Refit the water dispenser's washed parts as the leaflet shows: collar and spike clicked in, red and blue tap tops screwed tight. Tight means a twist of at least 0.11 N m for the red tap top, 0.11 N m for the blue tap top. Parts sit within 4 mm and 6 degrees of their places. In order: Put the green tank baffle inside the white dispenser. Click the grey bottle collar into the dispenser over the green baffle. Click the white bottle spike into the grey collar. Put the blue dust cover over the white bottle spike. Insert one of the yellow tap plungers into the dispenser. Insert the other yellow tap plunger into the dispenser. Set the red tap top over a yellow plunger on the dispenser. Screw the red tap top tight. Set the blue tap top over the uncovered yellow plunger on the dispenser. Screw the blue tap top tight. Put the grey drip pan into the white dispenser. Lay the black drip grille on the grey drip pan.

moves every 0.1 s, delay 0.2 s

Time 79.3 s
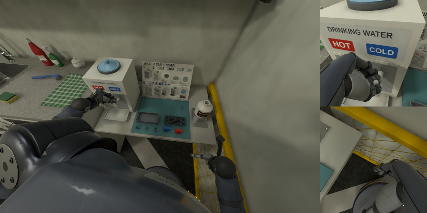C554 R557662282451581532585553496096t515488623i521606624m504606625r487607622l472604602e562631190 L426636361547584528546504411009t515465625i524441625m506441624r490458559l478460553e387597249 E528554

L494477494m500494501r500502503l501502503e496492493
L511480490500504501500r500502504l501502503e502501495
L533490487499508501500r500501503l501501503e504506500
L546499487499511501500
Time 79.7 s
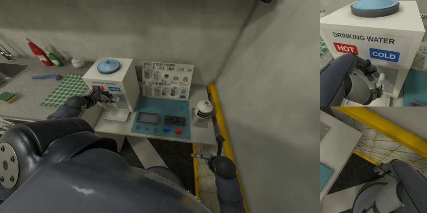C554 R557662282451581532585553496096t515488623i521606624m504606625r487607622l472604602e562631190 L424630359547584528546504411025t515473625i524434625m506433625r490460561l479461556e386595247 E528554

L549504488499511501500r500500502
L549508487499511500500r500500502l500500501
L549509487499511500500
L548512487499511501500r500499501l500499501
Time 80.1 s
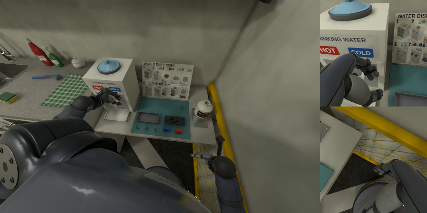C554 R557662282451581532585553496096t515488623i521606624m504606625r487607622l472604602e562631189 L444630353549585519532503405026t515474625i524433625m506433625r490461564l479462558e388600251 E528554

L547515487499511501500r500499501e508514517
L546518487499511501500e510515516
L545520487500511501500e514517515
L545522488500510500500e517519513
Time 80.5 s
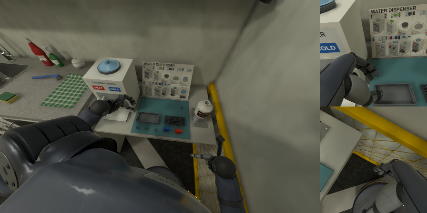C554 R557662282451581532585553496096t515488623i521606624m504606625r487607622l472604602e562631190 L462635348550586511518502402026t515474625i524433625m506433625r490460566l479461559e391604256 E528554

L545523488499510500500e520520513
L545522487499511501500
L545521487499511501500
L545520487500511501500
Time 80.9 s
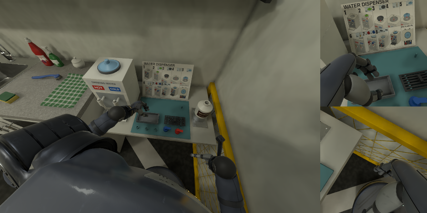C554 R557662282451581532585553496096t515488623i521606624m504606625r487607622l472604602e562631190 L485645342550587501500502400026t515474625i524433625m506433625r490460566l479461559e401615264 E528554

L546519487500510501500
L546518487500510501500
L546518487500511501500
L546518487499511501500
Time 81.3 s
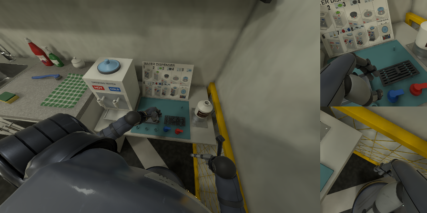C554 R557662282451581532585553496096t515488623i521606624m504606625r487607622l472604602e562631190 L502653337548588494486501401026t515474625i524433625m506433625r490460566l479461559e410621267 E528554

L543519488499509501500
L532521491500506500500
L520522494500503500500
L509514497
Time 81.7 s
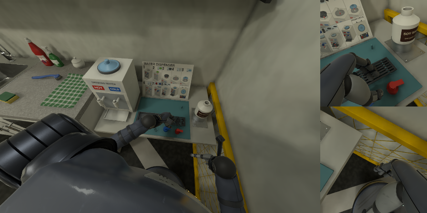C554 R557662282451581532585553496096t515488623i521606624m504606625r487607622l472604602e562631189 L523663330545588486470500405026t515474625i524433625m506433625r490460566l479461559e426629272 E528554

hold
hold
hold
L500500500
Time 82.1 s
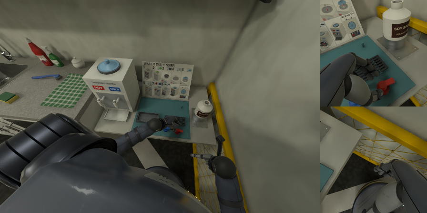C554 R557662282451581532585553496096t515488623i521606624m504606625r487607622l472604602e562631190 L527668329544588485468500405026t515474625i524433625m506433625r490460566l479461559e428630272 E528554

L502505501t500505500i500495500m500495500
L506514504
L509521505
L510524503
L509522500501500500500
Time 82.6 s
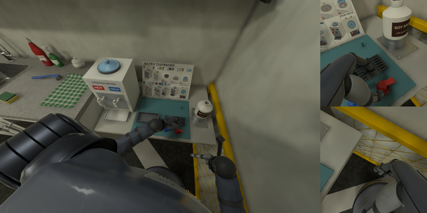C554 R557662282451581532585553496096t515488623i521606624m504606625r487607622l472604602e562631190 L528670330544588485468500405034t515478625i524429625m506429625r490460566l479461559e430630272 E528554

L506517498e506502500
L503511498e502501501
L501505500e501500500
Le501500500
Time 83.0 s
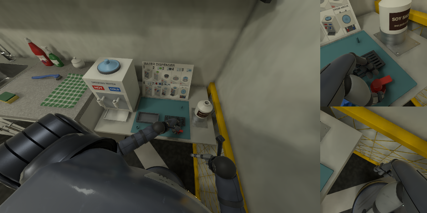C554 R557662282451581532585553496096t515488623i521606624m504606625r487607622l472604602e562631190 L532680330544588485468500405036t515479625i524428625m506428625r490460566l479461559e434631272 E528554

hold
hold
Lt500488500i500509500m500509500
Lt500485500i500512500m500512500
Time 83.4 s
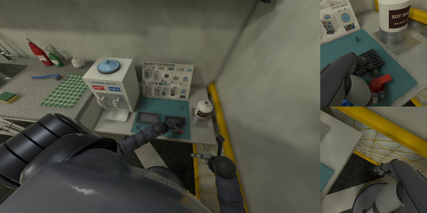C554 R557662282451581532585553496096t515488623i521606624m504606625r487607622l472604602e562631190 L532681330544588486468500405036t515479625i524428625m506428625r490460566l479461559e434631272 E528554

Lt500486500i500513500m500513500
Lt500498499i500506499m500500499
Lt500493498i500501499m500503498
Lt501488496i499502498m500505497r500500498l500500499
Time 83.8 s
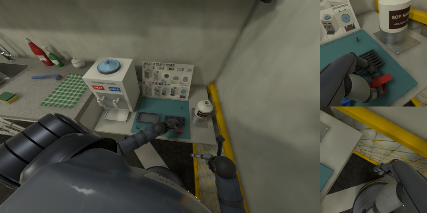C554 R557662282451581532585553496096t515488623i521606624m504606625r487607622l472604602e562631190 L532681331544588486468501405019t515471626i524439626m506435627r490460566l479461559e434631272 E528554

Lt501486496i499504499m500507498r500500497l501500497
hold
L500500500500506500500t501489497i499506499r500500497l501499497
L501500501500516500500r500500497
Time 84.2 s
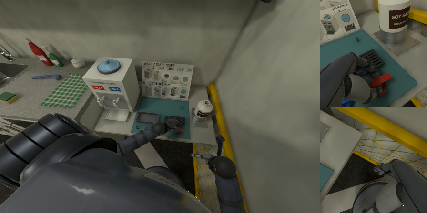C554 R557662282451581532585553496096t515488623i521606624m504606625r487607622l472604602e562631190 L532681331544588486468501405017t515468625i524437626m506435626r490460563l479461557e434631272 E528554

L502499503500525500500i499508497m500503499l500500498
L502499502499532500500r500500497l500500498
L501499503499534500500
L500498504499534500500t501489497i498506498r500499497l500499498
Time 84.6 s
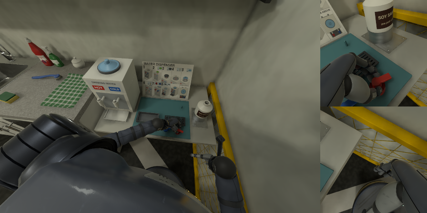C554 R557662282451581532585553496096t515488623i521606624m504606625r487607622l472604602e562631190 L533681330537589472438500421015t515468625i525438625m506438625r490460560l479460554e428624293 E528554

L501498504500534500500e513473549
L502499504500535500500e523484532
L504499502499537499500i499507498r500499498l500499499
L505499501499537499500
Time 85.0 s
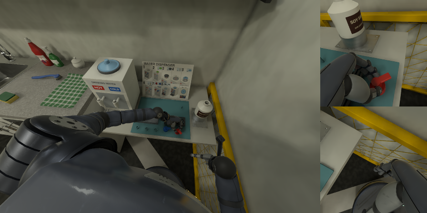C554 R557662282451581532585553496096t515488623i521606624m504606625r487607622l472604602e562631190 L532681331517589458408500461015t515468625i524437625m506438625r490459558l478459552e432613315 E528554

L505499500500537499500
L504500500500537500500t502489497r499498499
L503500499500536500500
L503500499500531500500
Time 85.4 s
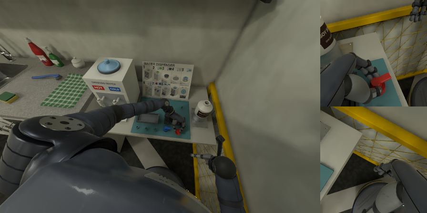C554 R557662282451581532585553496096t515488623i521606624m504606625r487607622l472604602e562631190 L533681331493588454401500516015t515468625i524438625m506438625r490458556l478458551e451611321 E528554

L502500499500523500500
L501500500501512500500
hold
hold
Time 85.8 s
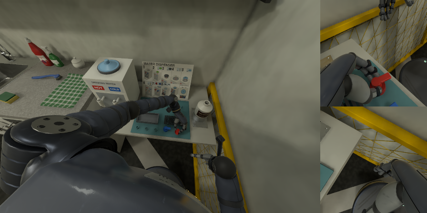C554 R557662282451581532585553496096t515488623i521606624m504606625r487607622l472604602e562631190 L533681331478588459412501548015t515468625i524438625m506438625r490457556l478458551e466608323 E528554

hold
L500500500t501493499i499505499m500502500
L500499500t500498500i500501500m500501500
Lt500501500i500499500m500499500
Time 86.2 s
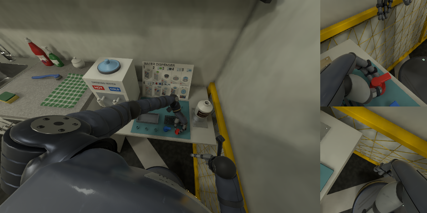C554 R557662282451581532585553496096t515488623i521606624m504606625r487607622l472604602e562631190 L533681331478589459412501548016t515468625i524437625m507438625r490457556l478458551e466607323 E528554

L500497500500499500500t500502500i500498500m500497500
L500490500500494500500t500503500i500496500m500496500
L499483499500486501500t500506500i500495500m500495500r500501501l500500501
L498484498500476501500t500509500i500493500m500493500r500502504e455503501
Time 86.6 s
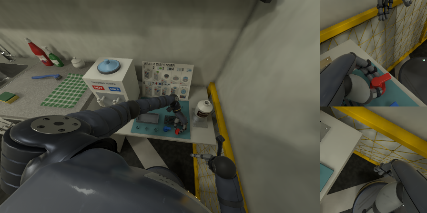C554 R557662282451581532585553496096t515488623i521606624m504606625r487607622l472604602e562631190 L533680331479589459412501547020t515470625i524436626m507436625r490457556l478458551e466607324 E528554

L497489497499468500500t500507499r500501503l501502505e448504495
L497492497499465499500r500502506l501501503
L498493497500464499500r500501504l500501502
L498493496500463500500r500500504l501502503
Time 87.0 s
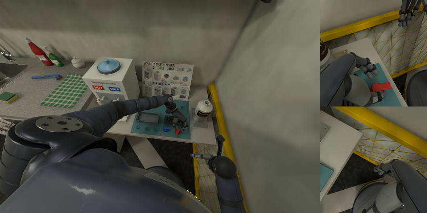C554 R557662282451581532585553497096t515488623i521606624m504606625r487607622l472604602e562631190 L533673330498589454400500504036t515479624i524428626m507428626r490459560l478460555e443609322 E528554

L498493495499463500500r500500502
L497493494499465499500r500500502l501501503e470511474
L497493494500466499500r500500502e477522461
L496494494500465500500r500500502e485528452
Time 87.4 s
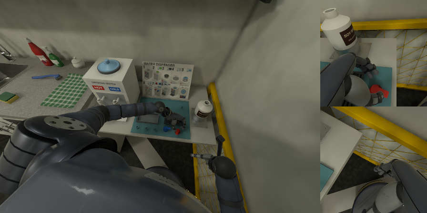C554 R557662282451581532585553496096t515488623i521606624m504606625r487607622l472604602e562631190 L533671329520589458409500458036t515479624i524428626m507428626r490459564l479462558e429609318 E528554

L496494494500464500500l500499501e495531443
L496495495500463500500
L495496495500463500500
L495496495499463501500
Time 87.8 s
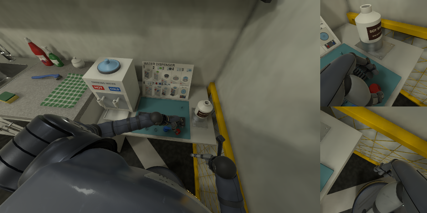C554 R557662282451581532585553496096t515488623i521606624m504606625r487607622l472604602e562631190 L532667326541588476448501414036t515479624i524428626m507428626r490459566l479461559e423623291 E528554

L495496495499462501500e534520433
L496497494499462501500e534513450
L496498494499463502500e531508470
L498499494499463502500e531506486
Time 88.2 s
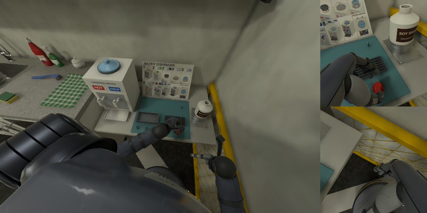C554 R557662282451581532585553496096t515488623i521606624m504606625r487607622l472604602e562631190 L530665326548588497494500400036t515479624i524428626m507428626r490459566l479461560e432631269 E528554

L500501495500464501500e532504497
L502508497500471501500e529503504
L504514499499479501500e524502507
L503511500499488501500e515502506
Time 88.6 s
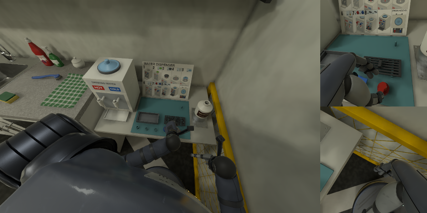C554 R557662282451581532585553496096t515488623i521606624m504606625r487607622l472604602e562631190 L529665325542588523549500413036t515479624i524428626m507428626r490459566l479461560e447634261 E528554

hold
L500501500
hold
L500501500
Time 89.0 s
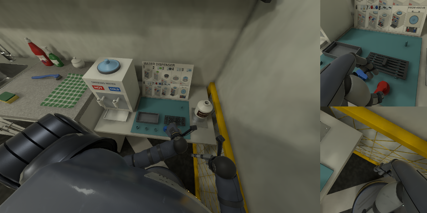C554 R557662282451581532585553496096t515488623i521606624m504606625r487607622l472604602e562631190 L530667325539588527558500418036t515479624i524428626m507428626r490459566l479461560e451634263 E528554

L501509504500499500500e500500508
L502518508500498500500e500499517
L503523510e503499515
L504524509e506500508
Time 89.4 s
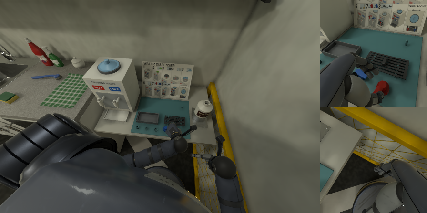C554 R557662282451581532585553497096t515488623i521606624m504606625r487607622l472604602e562631190 L530670326539588528559500419036t515479624i524428626m507428626r490459566l479461560e451634264 E528554

L505520505e507500504
L505514503500499500500e506500503
L502508501
hold
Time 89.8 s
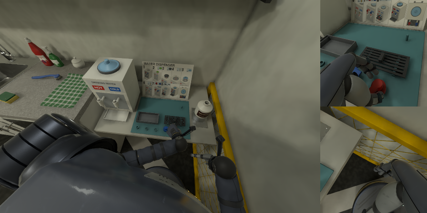C554 R557662282451581532585553496096t515488623i521606624m504606625r487607622l472604602e562631190 L532680329538588528559500420036t515479624i524428626m507428626r490459566l479461560e452634269 E528554

hold
hold
L500500500t500497500i499505500m500504500
Lt500488500i499513500m500512500
Li500513500m500513500
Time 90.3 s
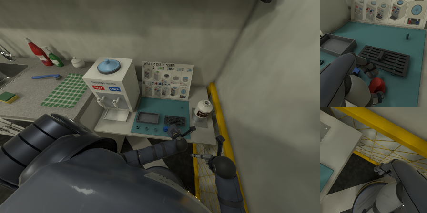C554 R557662282451581532585553496096t515488623i521606624m504606625r487607622l472604602e562631190 L532681329538588528560500420035t515479624i524429626m507429626r490459566l479461560e453634269 E528554

Lt500489500i500507499m500508499
Lt500499499m500503498
Lt501494498i499502499m499504497r500500498l500500499
L501499500t501492497i499504498m499505497r500500497l501500497
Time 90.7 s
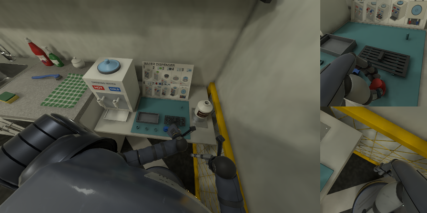C554 R557662282451581532585553496096t515488623i521606624m504606625r487607622l472604602e562631190 L533681330538588528560500420019t515472625i524439626m507436626r490459566l479461560e454634269 E528554

L501489500i499504499m499505498
L499477501i499505499m500504499r500500497l501499497
L490468507i499506499r500500497e490499511
L479465515500498500500l500500498e481497522
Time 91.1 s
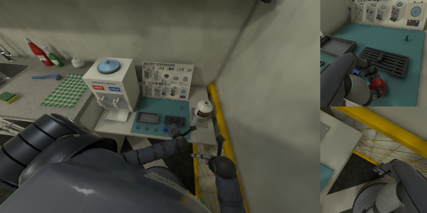C554 R557662282451581532585553496096t515488623i521606624m504606625r487607622l472604602e562631190 L533676329538588528560500420016t515470624i524439626m506439624r490460563l479460556e453634269 E528554

L471467522500497500500r500500497l500500498e477496522
L466469526500497500500l500500498e478496511
L463470527500497500500e479497506
L463471526500497500500t501493498r500499497l500499498e479495509
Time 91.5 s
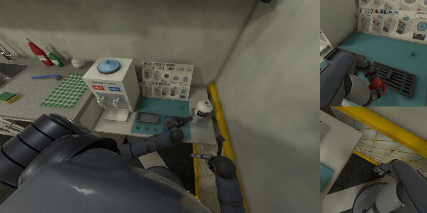C554 R557662282451581532585553496096t515488623i521606624m504606625r487607622l472604602e562631189 L521662338537588529563499422016t514471624i523440626m506440624r490460560l479460554e444633276 E528554

L463471526500497501500e479494513
L462471527500496501500e479492514
L461472525500496500500e478492513
L459473522500497500500r500499499l500499499e475490511
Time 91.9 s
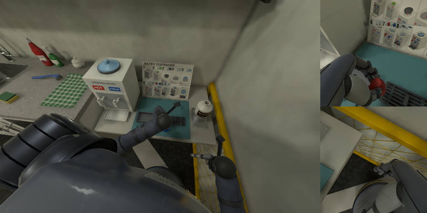C554 R557662282451581532585553497096t515488623i521606624m504606625r487607622l472604602e562631190 L504649349535589531566500425016t514471624i523440626m506440625r490459557l478459552e435630281 E528554

L457474518500497500500e472489508
L454475515501496500500e470487504
L452477511501496500500e468486500
L451479507500496501500e466485496
